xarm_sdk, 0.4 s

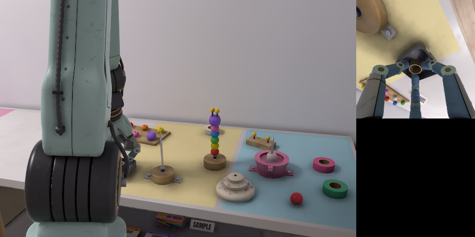R 277 211 30, 19 13 -97, -56 83 0, 31, tips 0 -25 147, 20 11 146, -20 11 147. Base. Camera -338 -360 475, 79 49 -37, 51 -86 -4
arm.set_servo_cartesian([277.2, 211.4, 29.7, 179.9, 13.6, -146.3])
arm.set_gripper_position(185)
arm.move_thumb(0.0, -24.6, 146.6)
arm.move_index(19.8, 11.5, 146.3)
arm.move_middle(-20.2, 11.0, 146.7)
base.move(0.0, 0.0, 0.0)

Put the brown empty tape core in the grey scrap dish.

arm.set_servo_cartesian([277.2, 211.3, 40.0, 179.9, 13.6, -146.3])
arm.set_gripper_position(191)
arm.move_thumb(0.0, -24.1, 146.4)
arm.move_index(21.8, 12.5, 146.3)
arm.move_middle(-20.1, 10.9, 146.6)
